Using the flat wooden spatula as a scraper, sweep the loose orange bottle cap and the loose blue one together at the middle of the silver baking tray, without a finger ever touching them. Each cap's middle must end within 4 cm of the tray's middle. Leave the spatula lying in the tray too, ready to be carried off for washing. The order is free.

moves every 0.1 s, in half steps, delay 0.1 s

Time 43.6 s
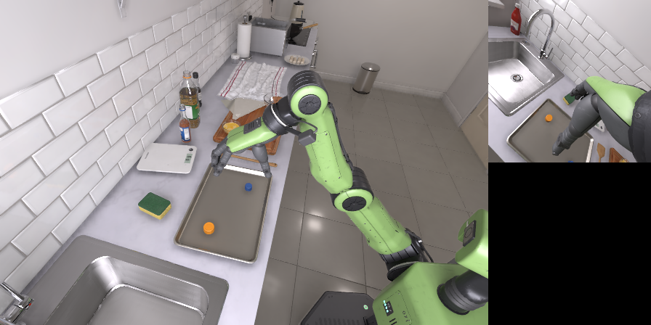C544 R505601349500600500400500503096t515488623i521606624m504606625r487607622e570612349

hold
Rm500498500
Ri498500500m500481499r500489501
Ri496500500m500456485r500458494
Ri495500500m502445462r502437467
Rm502459456r503450448
Ri498500500m502483469r502478458
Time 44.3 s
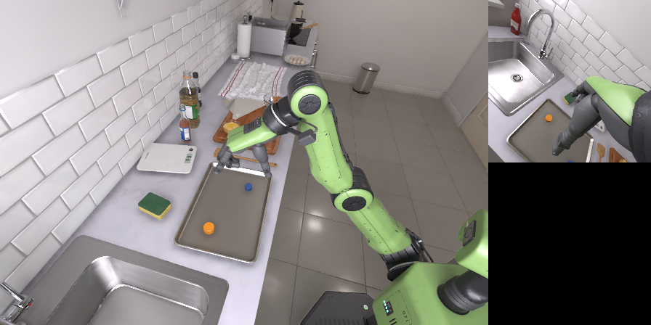C544 R505601349500600500400500503073t515488623i516605624m505547591r489543590e570612349

Rr501496479
Rm500499494r500499493
Rm500500496r500500495
R500496500e500496500
R500488500r500501498e500488500
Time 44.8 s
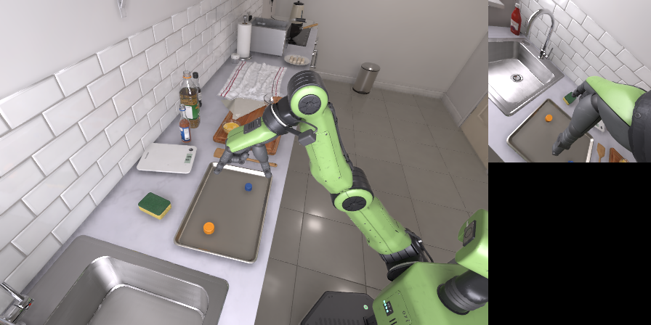C544 R505601349500600500400500503072t515488623i515605624m506544575r490540567e570612349

R500476500e500476500
R500464500e500464500
R500452500e515442499
R500442500e537420498
R502440499e534424499
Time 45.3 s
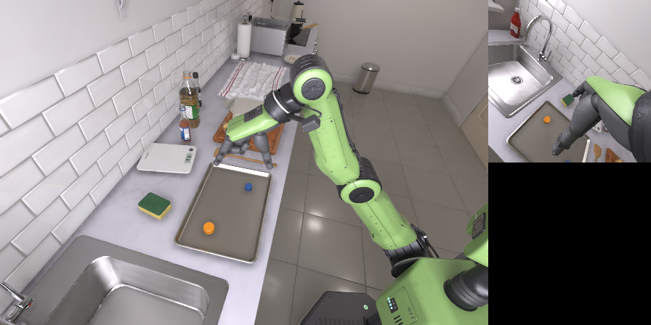C544 R505591349500600500400500503072t515488623i515606624m506544575r490540566e574599349

R500446500e510444499
R496452499e500454500
R494454500e498454501
R499448498e504450499
R502448499e500452500
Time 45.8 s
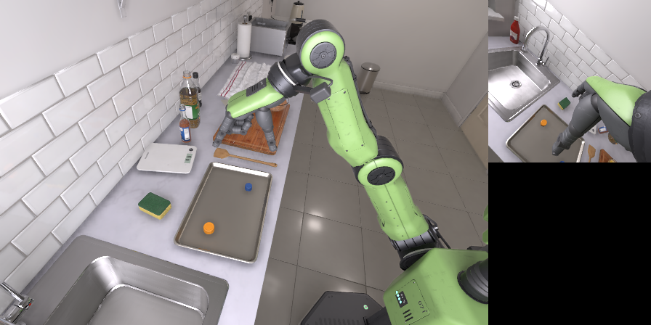C544 R505580349499600500400499503072t515488623i515606624m506544575r490540566e576588349

R500450500e502452499
R496454501e496456501
R498450501e502452499
R499450498e498454501
R499450498e500452500
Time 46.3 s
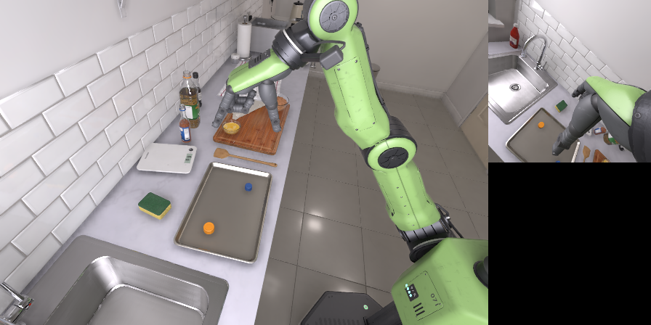C544 R505567349499600500400499503072t515488623i515606624m506544575r490540566e575575349

R497452499e498454501
R498456501e484466501
R500466500e458494501
R500480500e466502501
hold
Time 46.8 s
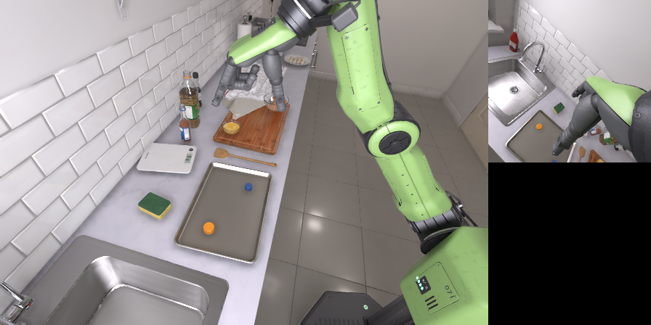C544 R505556349500600500400500503072t515488623i515606624m506544575r490540566e572567349

hold
hold
hold
hold
R494498508499500504500t500505501i500495501
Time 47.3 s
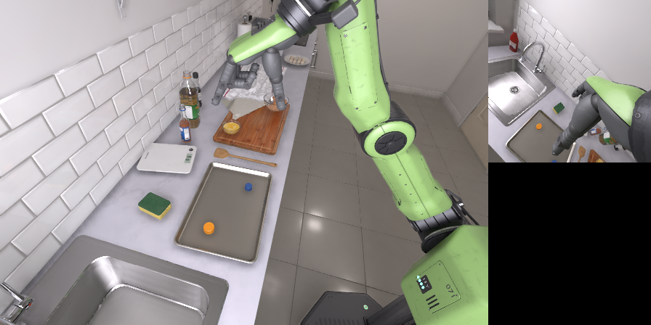C544 R505556349500600500400500503072t515488623i515606624m506544575r490540566e570567349

R490496520499502509500t500512501i500489501
R484496541498504513500t500512501i500487501
R482496561500506519500t500511499i500486494
R484498579500510525500t500510493i500487487
R486498589499516528500t500513485i500488483
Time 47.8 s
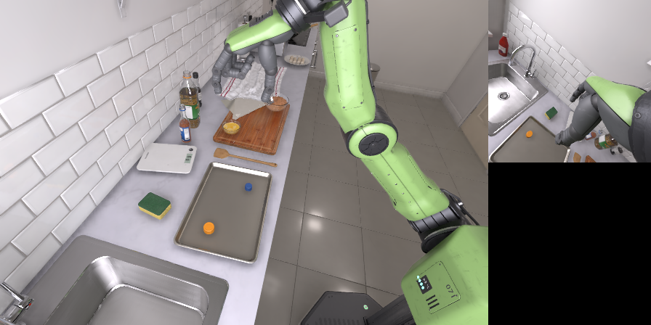C544 R501555361486599500401486507044t515505623i516584619m506544575r490540566e564575355

R488500590498520530500t501511484i501490488
R493502587498522532500t501511489i501490495
R498506583498524532500t501511495i501490499
R501508580500524532500t501510498i501495500
R505508577500524532500t500503499i500496500
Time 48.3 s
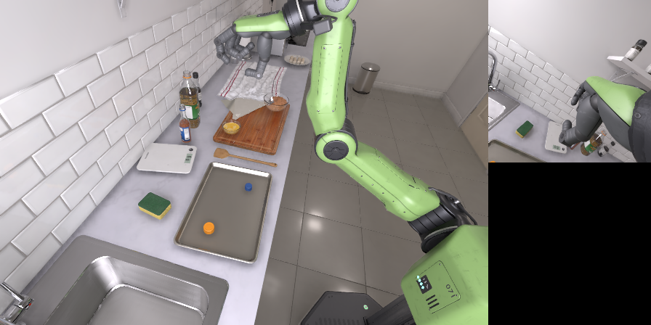C544 R498555381462592502411462525020t517522607i517569608m506544575r490540566e558587365

R508508573499524530500
R511510570499524530500i500498500
R513512570502524531500t500502500
R515514569502524531500t501503500
R515516569502524531500t500501500
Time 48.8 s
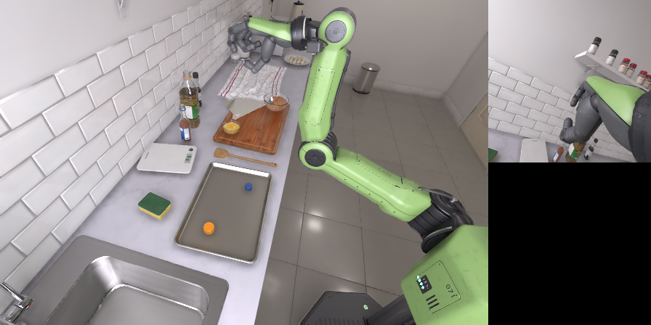C544 R499557399439578514432440541016t517525606i517567608m506544574r490540566e555604376

R517516568505524532500t500503499i501495498m500500499r500500499
R519518568508524531500t500502500i500499500m501500500r501500500
R522522566510522530500t500504499i500497499m500500499r500500499
R522524566512522530500t500500501i499502501m500500501r500500501
R524526566516520528500
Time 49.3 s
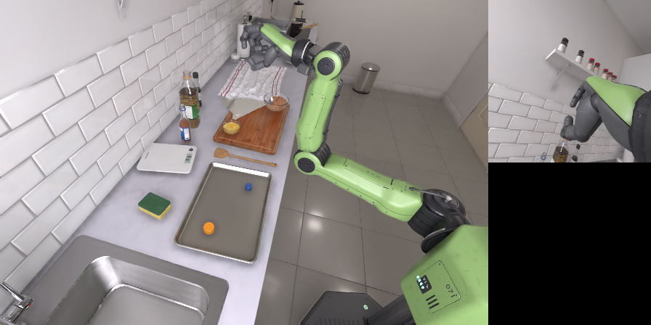C544 R503561417425558532461422549011t517529606i518564607m506544574r490540566e558623389

R524530566520520527500i500502501
R523536562525516525500
R520542559530512520500
R515548552534508512500
R508550544537502504500
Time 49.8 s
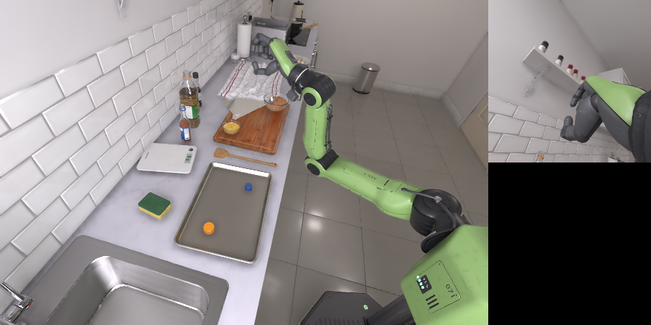C544 R509570436421530554486406531013t517527607i518566608m506544575r490540567e581646411

R501554534539498495500
R492558528537494490500
R488560521535490484500
R485560513533488480500
R484560510530488477500
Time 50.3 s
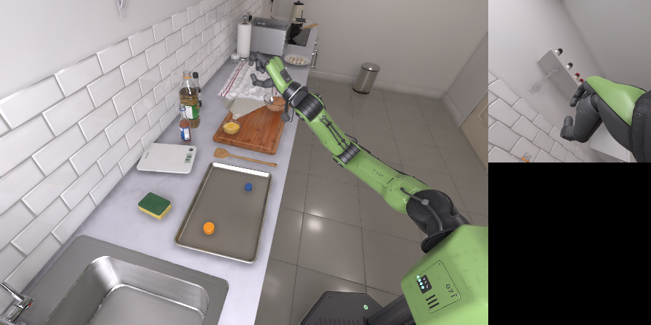C544 R507584443420519557476403499013t517527607i518566608m506544575r490540567e608646424

R484560508528486476500
R485560505527486474500
R486560503525484473500
R486560503525484473500
R487560500524484471500
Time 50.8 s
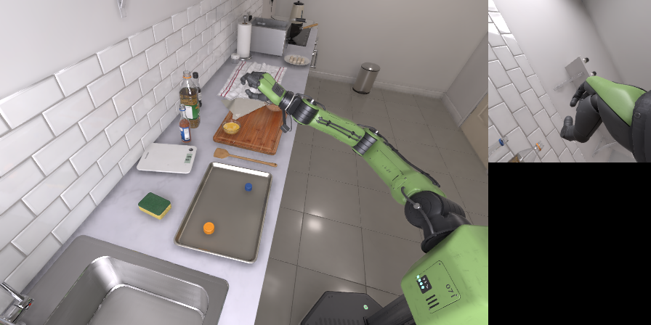C544 R503598444418523552459412475013t517527607i518566608m506544575r490540567e620637428

R487562500522484471500
R491562497520482472500
R492564496520480472500
R494564496520480470500
R496564495520482470500
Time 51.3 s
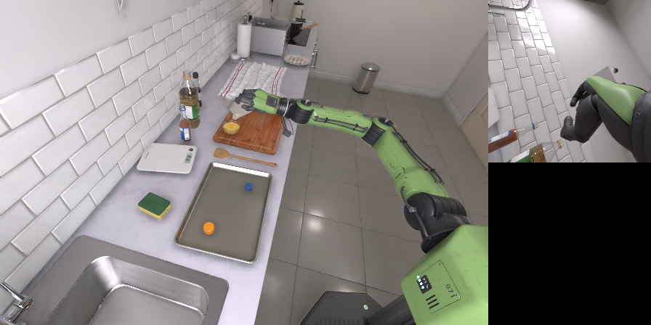C544 R501615443417534545446432451013t517527607i518566608m506544575r490540567e626625429

R500566494520482470500
R502566493518480471500
R504568494517480469500
R506568494517480469500
R509568490517478469500
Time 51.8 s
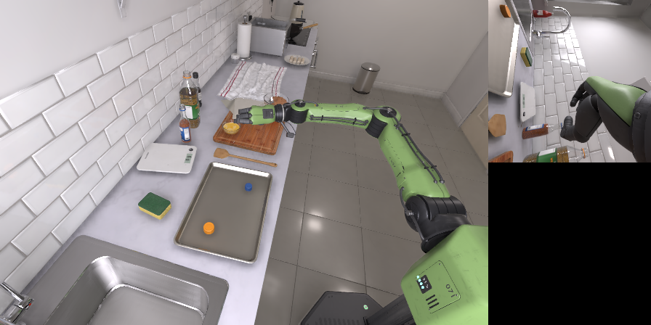C544 R501632441421548538441456432013t517527607i518566608m506544575r490540567e624614428

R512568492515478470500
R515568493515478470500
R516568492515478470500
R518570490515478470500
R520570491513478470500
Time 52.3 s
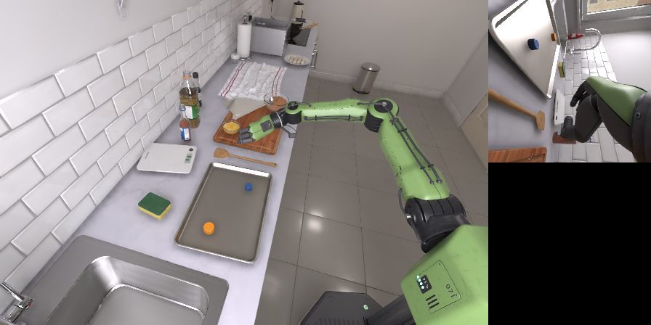C544 R505651439429563531448482416013t517527607i518566608m506544575r490540567e618606426

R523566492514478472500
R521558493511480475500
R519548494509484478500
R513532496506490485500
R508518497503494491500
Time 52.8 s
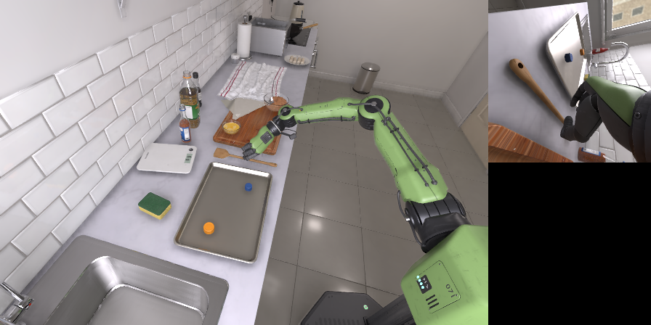C544 R511666437439574526462501408013t517527607i518566608m506544575r490540567e610603423

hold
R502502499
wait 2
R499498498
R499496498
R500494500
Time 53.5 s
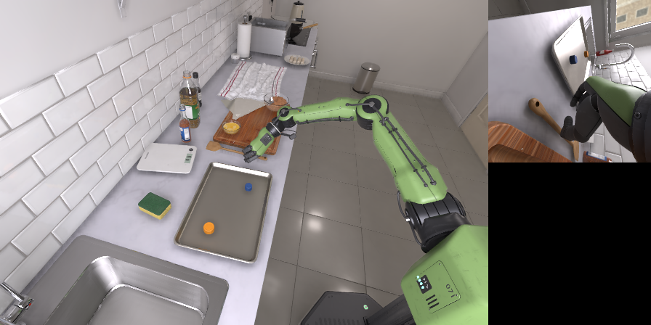C544 R511668437440576526463503407013t517527607i518566608m506544575r490540567e608602423

hold
hold
hold
R498492501503500501500
R495484504504498501500
R488474508511496501500
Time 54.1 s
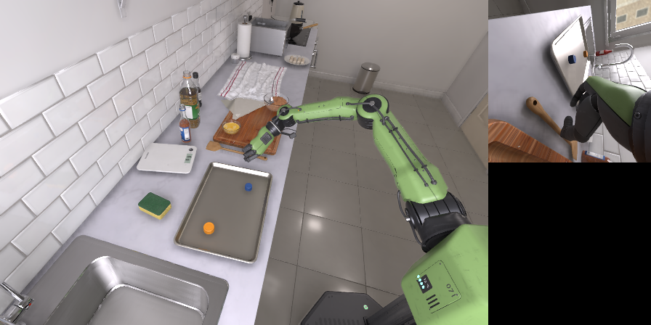C544 R511666437440575526463503407013t517527607i518566608m506544575r490540567e608602423

R482470515517496501500
R475474521522496497500
R475488525527496491500
R474506523528494484500
R477522518528492482500
